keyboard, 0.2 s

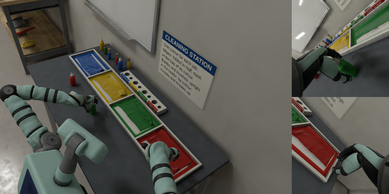R 166 914 569, 2 100 5, 81 -4 58, 27, tips 13 19 104, 18 59 105, 3 59 105. L -247 1009 972, 7 99 16, -41 17 -90, 59, tips 13 -3 104, 18 -75 105, 4 -75 105. Base. Camera 1066, 5 68 73, 100 -7 0

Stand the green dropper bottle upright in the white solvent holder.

R> x1 L> x12 thumb 0 -7 0 index 0 7 0 middle 0 5 0
